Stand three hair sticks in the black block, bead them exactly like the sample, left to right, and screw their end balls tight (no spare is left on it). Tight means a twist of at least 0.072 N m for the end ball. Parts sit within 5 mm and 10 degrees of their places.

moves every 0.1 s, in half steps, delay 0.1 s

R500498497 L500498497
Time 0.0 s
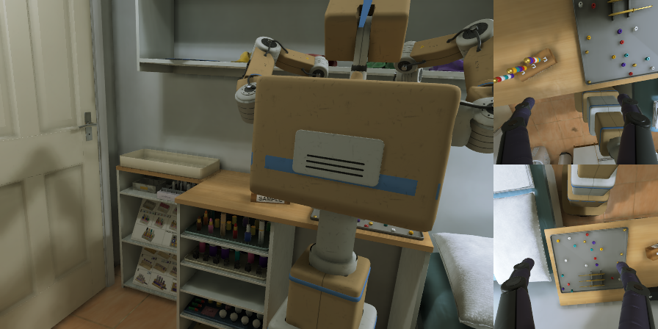C515 R631555529500600500412500548126t500426646i500574647e648475476 L565569568500600500588500452126t500575646i500426647e514484553

B500501502
B501502508
B502504517
B502507526
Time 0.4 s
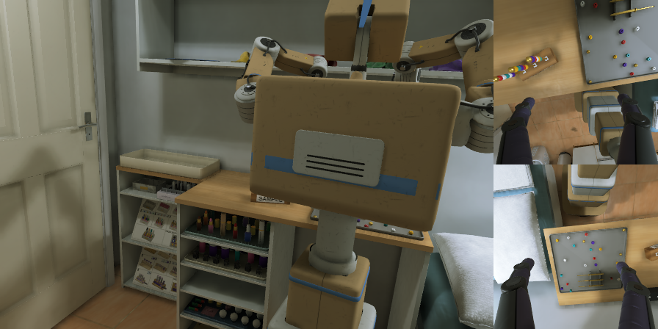C515 R628555531500600500411500546126t500426646i500574647e647475479 L562569569500600500589500454126t500575646i500426647e511484552

B503509534
B504512543
B504514550
B504515556
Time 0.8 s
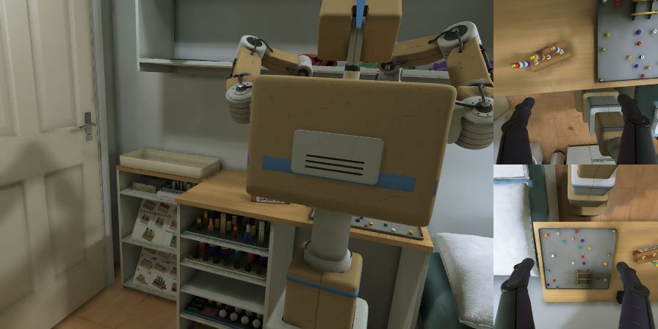C515 R615555542500600500406500535126t500426646i500574647e639475492 L544569571500600500594500465126t500575646i500426647e496484549

B505517563
L499496496 B506519569
B506520574
B506521579
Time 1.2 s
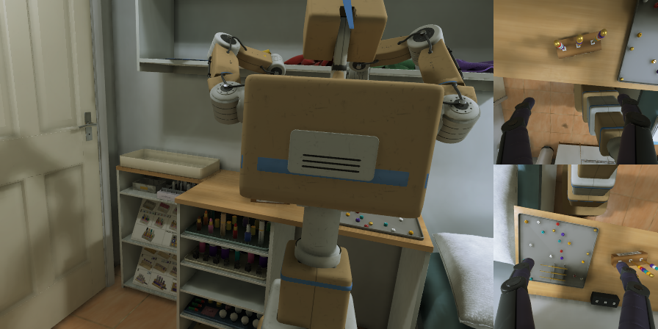C515 R590555556500600500401500516126t500426646i500574647e624475512 L515569571500600500599500484126t500575646i500426647e472484539

B506522581
B506523584
B506523584
B507524586
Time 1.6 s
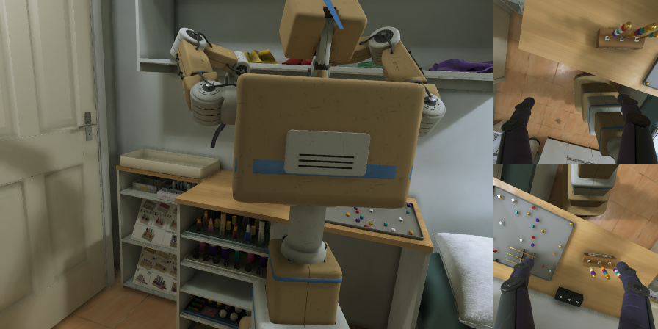C515 R557555566500600500400500492126t500426646i500574647e601475531 L480569562500600500600500509126t500575646i500426647e446484521

B507523585
B506523584
B506522582
B506521578
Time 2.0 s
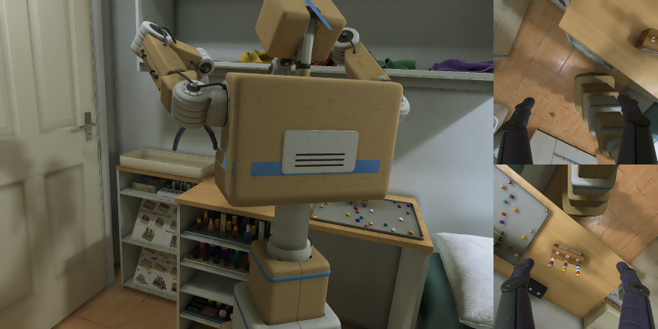C515 R522555568501600500405500468126t500426646i500574647e573475544 L449569545500600500595500532126t500575646i500426647e426484497

B506520575
B505519569
B505517563
B505516557
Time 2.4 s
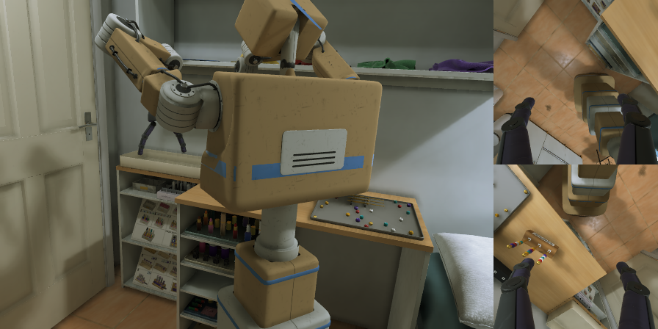C515 R493555562501600500414500449126t500426646i500574647e548475550 L426569525500600500586500551126t500575646i500426647e413484474

B504514550
R504498499 B503512542
B503509535
B502506525
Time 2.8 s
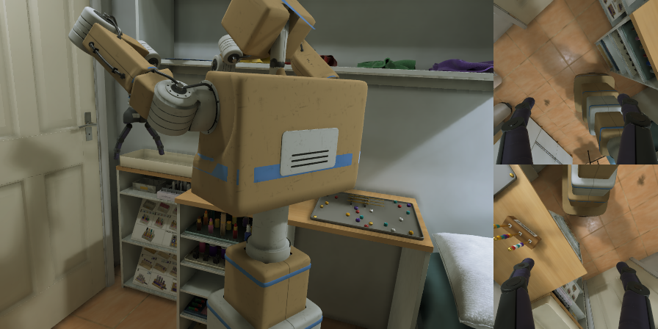C515 R476555556501600500421500438126t500426646i500574647e532475551 L414569511500600500579500562126t500575646i500426647e408484458

B501504516
B501502508
hold
hold
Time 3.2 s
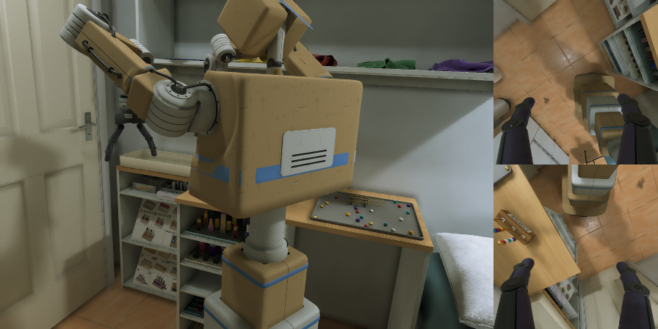C515 R472555554500600500423500436126t500426646i500574647e528475551 L412569507500600500577500564126t500575646i500426647e407484454

hold
hold
hold
R504506499e493516504 L503504500e500514506
R503516500e491530508 L503516500e495528507
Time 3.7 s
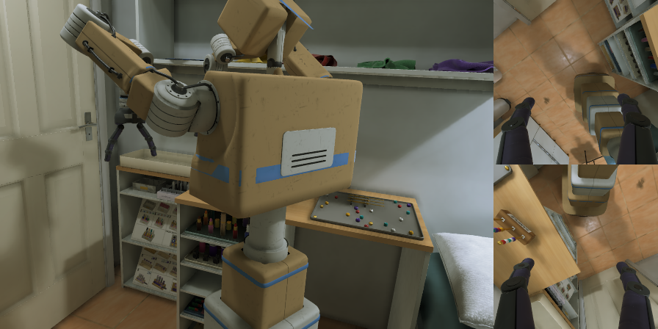C515 R472555554500600500423500436126t500426646i500574647e528476551 L412569507500600500577500564126t500575646i500426647e407485454

R503528500e491544508 L503528497e494540505
R503534500e491550508 L501534499e494548505
R504544499e491558511 L501542499e493554507
R504550499e491560514 L504548499e491558508
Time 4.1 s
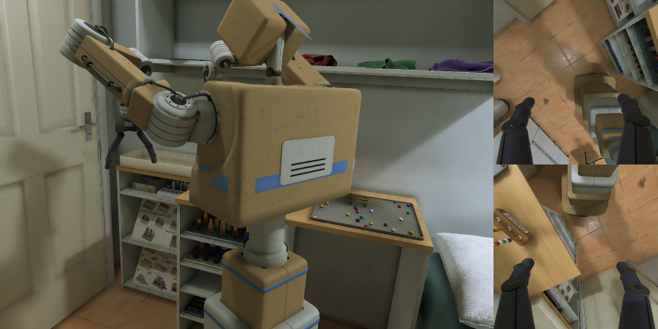C515 R472563555500600500423500436126t500426646i500574647e527486554 L411577507500600500577500564126t500575646i500426647e405495455

R503550497e491560511 L504550499e494556508
R503548497e491558508 L503546500e495554507
R504542499e493554507 L503540497e495552507
R504542499e493554507 L503542497e495552507
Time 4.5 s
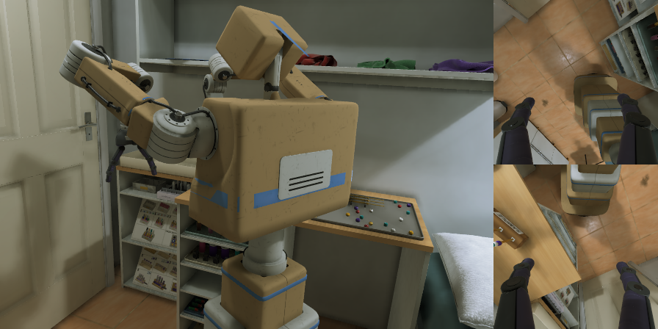C515 R472574555500600500423500436126t500426646i500574647e526498556 L412588507500600500577500564126t500575646i500426647e404506455

R504538499e493550504 L503538500e497548505
R504540499e493550504 L501540499e497550505
R504542499e493552504 L503542497e495552507
R503544497e493550504 L504542499e495554507
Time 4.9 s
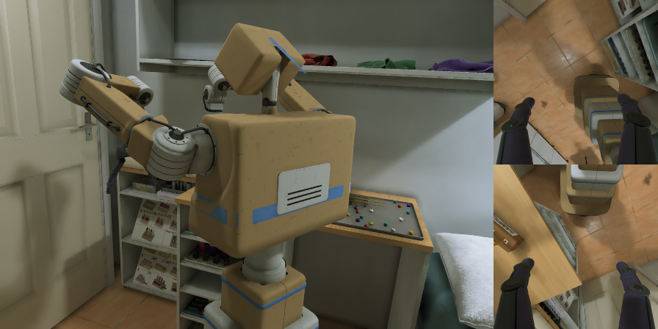C515 R472583555500600500423500436126t500426646i500574647e526508558 L412597507500600500577500564126t500575646i500426647e403516455

R503546497e493550504 L503544500e494554508
R503542500e494546502 L501542499e495552507
R503540500e494544502 L504538499e495550507
R504540499e494546502 L504540499e495550507
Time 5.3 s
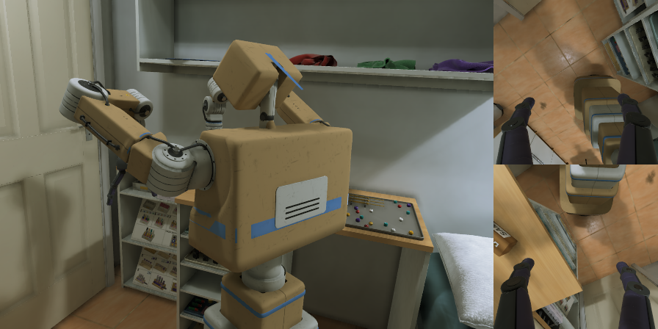C515 R472592555501600500423500436126t500426646i500574647e525518559 L412606507500600500577500564126t500575646i500426647e401527456

R503542497e496548504 L501544499e494554508
R501542499e496546504 L501542499e495552507
R503542500e496546504 L503542497e495550507
R504542499e496546504 L504540499e495548507
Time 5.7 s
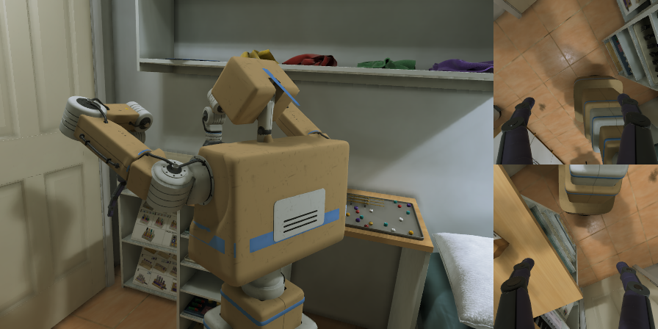C515 R472602555500600500423500436126t500426646i500574647e525527560 L412616507500600500577500564126t500575646i500426647e400538456

R504540499e496546504 L503540500e497546505
R504540499e496544504 L501540499e497544505
R504538499e496542504 L501536499e497542505
R503530497e496538501 L501528499e498538504
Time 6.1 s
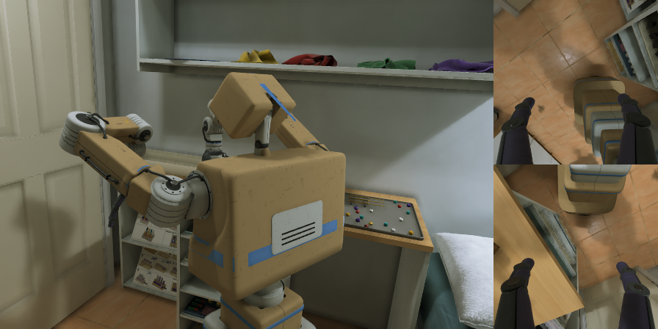C515 R472610555500600500423500436126t500426646i500574647e525536561 L412625507500600500577500564126t500575646i500426647e399547457

R501520499e496528498 L504518499e500528503
Re496516498 L504508499
hold
L501498499
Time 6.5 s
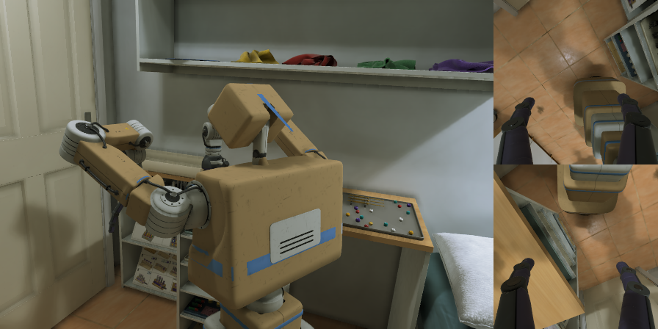C515 R472613555500600500423500436126t500426646i500574647e525540561 L412627507500600500577500564126t500575646i500426647e399550456

hold
hold
hold
R503498497
R503498495496502501500
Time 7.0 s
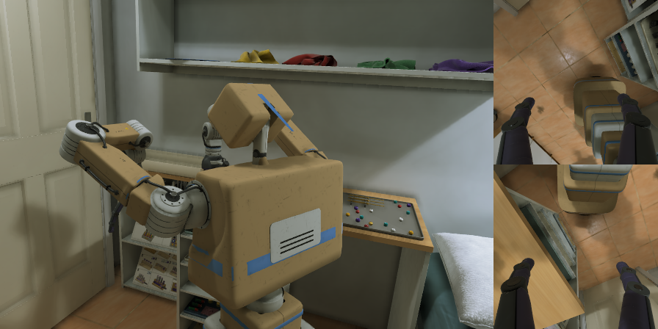C515 R472613554500600500423500436126t500426646i500574647e525540561 L412627507500600500577500564126t500575646i500426647e399550456

R505498490488506505500
R506496486481510506500
R507492483475514508500
R508488482468520512500
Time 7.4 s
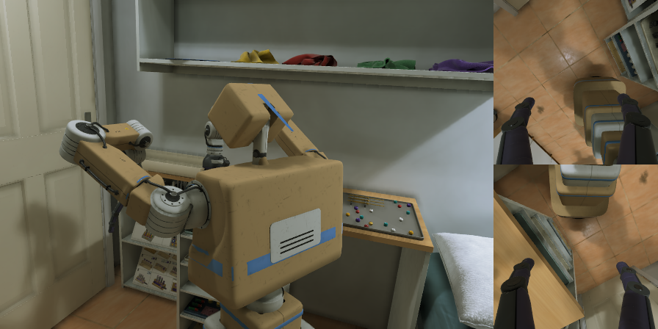C515 R472612552496599488419490442126t500426646i500574647e529542567 L412627507500600500577500564126t500575646i500426647e399550456

R509480484461524513500e546546561
R515472490457528514500e557556564
R520464498452534516500e570562564
R526456511451538517500e584570562
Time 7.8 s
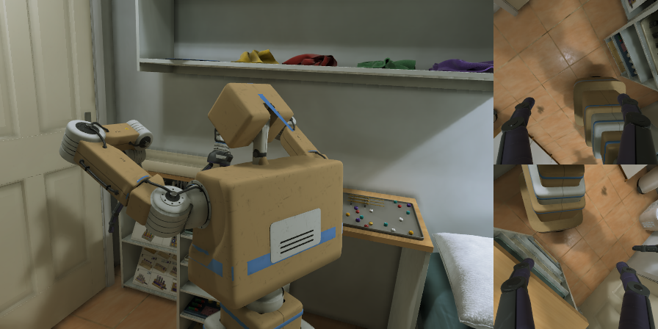C515 R474607549480590462412467467126t500426646i500574647e542552580 L412627507500600500577500564126t500575646i500426647e399550456

R534448526451542517500e595570552
R544444541448548517500e609574542
R556446554452550516500e617576529
R571448568455554513500e625572512
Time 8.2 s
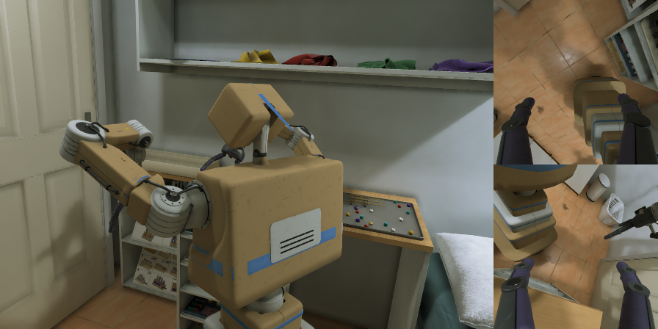C515 R482595557454570445413452512126t500426646i500574647e564568589 L412627507500600500577500564126t500575646i500426647e399550456

R586452573458556510500e634564494
R598456574464556508500e633550478
R608460570471558504500e633534460
R614466562477558502500e629522444
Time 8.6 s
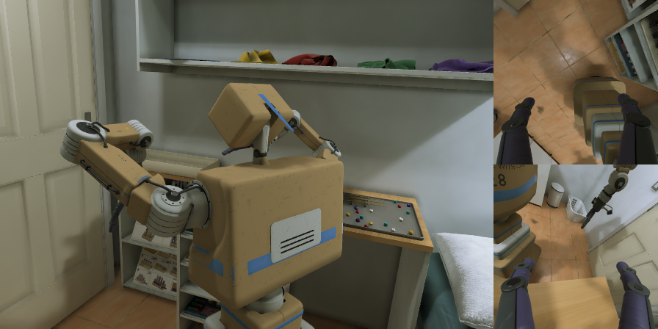C515 R502586573428552454431456558126t500426646i500574647e594579584 L412627507500600500577500564126t500575646i500426647e399550456

R616466549482558498500e619506429
R611468535488554492500e602486425
R604470520492550488500e587474420
R593470505495548486500e571464418
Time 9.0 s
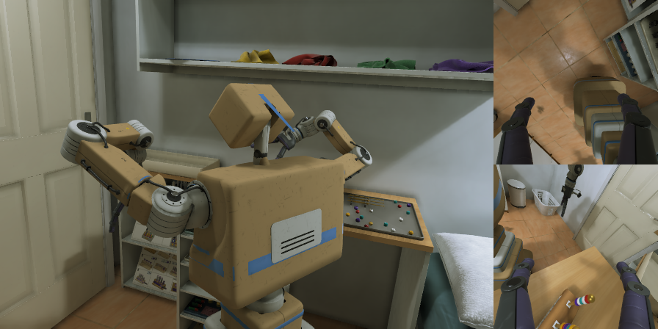C515 R525579583417552481459465584126t500426646i500574647e618576568 L412627507500600500577500564126t500575646i500426647e399550456

R581472498498544483500e558456421
R569474490501540480500e542450427
R552478483504534480500e529448434
R539480481505528482500e519446437
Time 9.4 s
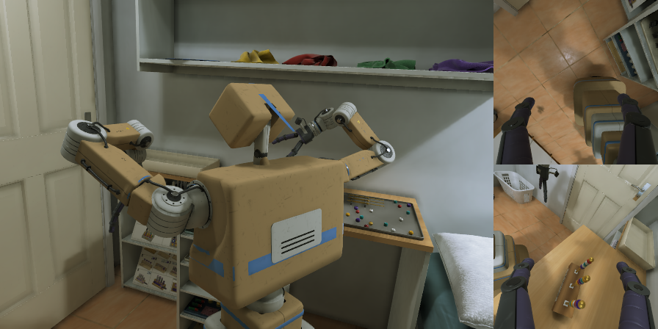C515 R540575582422562506482468593126t500426646i500574647e628567551 L412627507500600500577500564126t500575646i500426647e399550457

R531482483504522483500e512450447
R522486486504518486500e504456456
R515488487503514489500e502468469
R509492489503508492500
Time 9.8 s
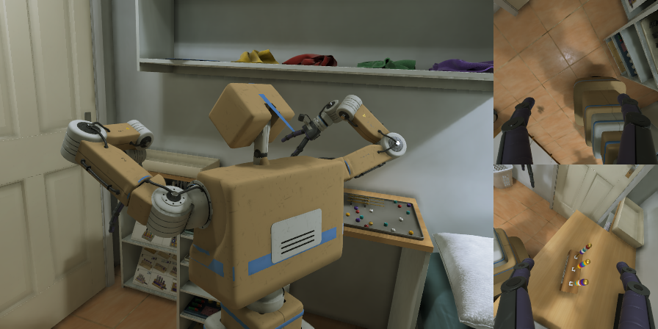C515 R545572580431570519492467594126t500426646i500574647e630558541 L412627507500600500577500564126t500575646i500426647e399550457

R505494493502504496500
hold
hold
hold
hold
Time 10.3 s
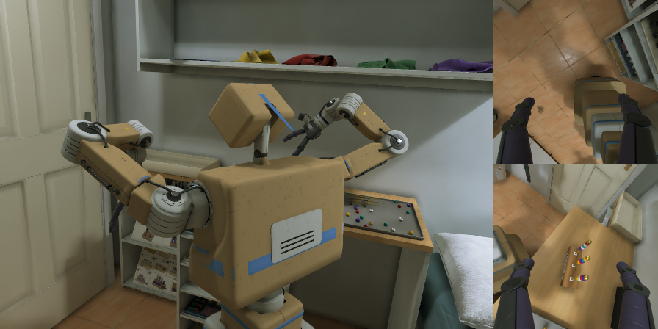C515 R546572580433571520493467594126t500426646i500574647e630556540 L412627507500600500577500564126t500575646i500426647e399550457

R511502501506490498500t500509500i500491500
R527510503514478495500t500512500i500488500e507502481
R552520510528462489500t500511500i500489500e512498460
R573528513538448485500t500508499i500490499e509484444
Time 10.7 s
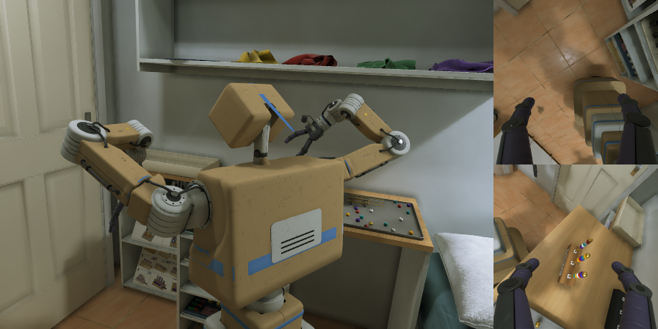C515 R551574581432572517478458588109t500437646i500562647e632557536 L412627507500600500577500564126t500575646i500426647e399550457

R587532516545438481500t500506500i500489500e501468438
R591534518546434480500t500505500i500489500
R592536520549430480500t500506500i500488500
R591536518551432479500t500507500i500489500
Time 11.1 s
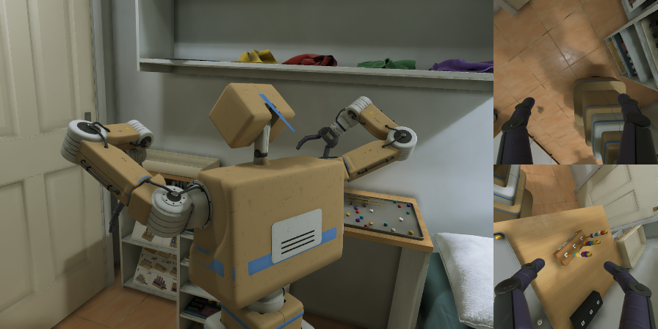C515 R570582585434575510438439550089t500444646i500550647e631550525 L412627507500600500577500564126t500575646i500426647e399550457

R594538518551432479500t500508500i500489500
R591536518549432477500t500508500i500488500e464444511
R592536520551430476500t500508500i500488500e465452523
R591536518549430477500t500508500i500488500e468462531
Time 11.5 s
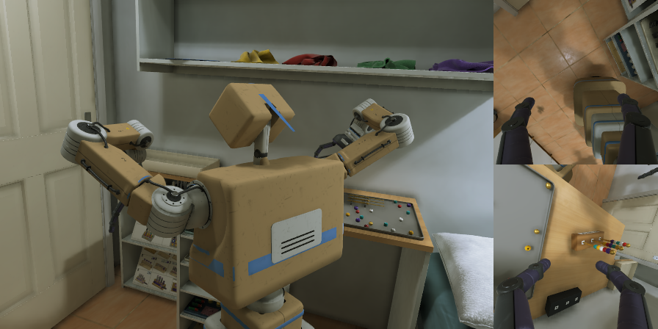C515 R589590590441580507420441491065t500454646i500536647e624539525 L412627507500600500577500564126t500575646i500426647e399550457

R590536517548432479500t500508500i500488500e471470531
R593536517549432477500t500511500i500487500e476478530
R593538517549432477500t500512500i500489500
R590538517548434479500t500512500i500494500
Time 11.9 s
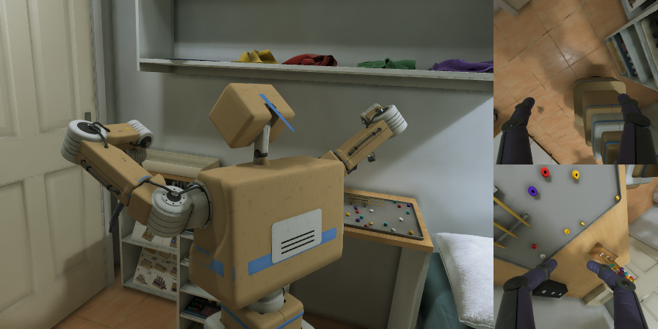C515 R609599594448585509432465436039t500467646i500522647e620534531 L412627507500600500577500564126t500575646i500426647e399550457

R587544516548434479500t500512500i500496500
R580550515545438479500t500503499i500497499
R557556510534454484500t500506498i500489496
R535554506520474490500t500505500i500499500
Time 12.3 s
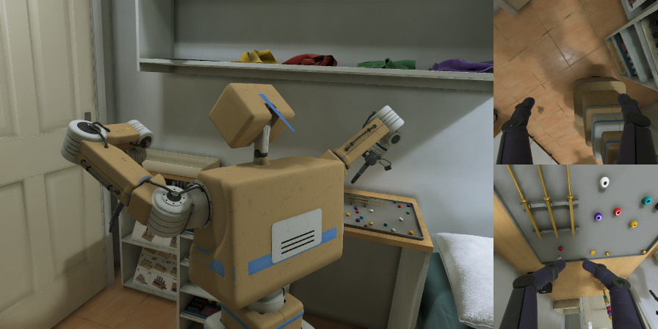C515 R625609597454588514464496407023t500476645i500516646e621537535 L412627507500600500577500564126t500575646i500426647e399550457

R514540501509490495500t500506499i500493498 L500498497
R504524499t500511497i500487495
R499512499t500501501i500504501
R499504499
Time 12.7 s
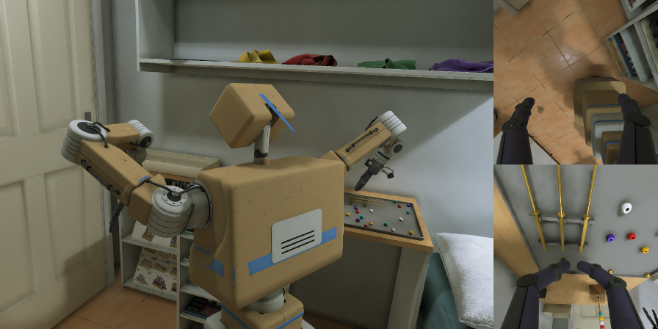C515 R627616598455588516468500405005t500486644i500507643e623541535 L412627507500600500577500564126t500575646i500426647e399550457

hold
hold
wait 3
R499494496
hold
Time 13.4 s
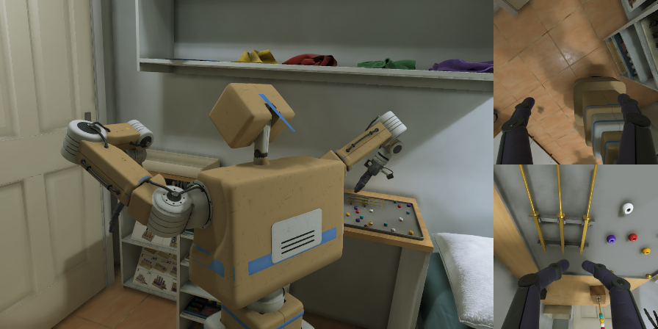C515 R627617598455588516468500405019t500482646i500517646e623541535 L412627507500600500577500564126t500575646i500426647e399550457

R499494496
hold
hold
hold
R505504493
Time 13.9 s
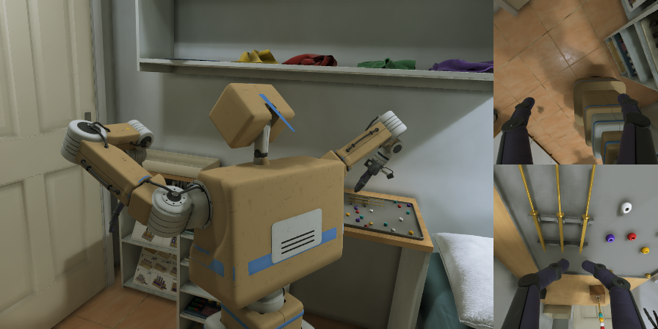C515 R627616597455588516468500405019t500482646i500517646e623540535 L412627507500600500577500564126t500575646i500426647e399550457

R511514488500502500500
R520530480500504500500
R523540474501504501500
R518538478501504501500
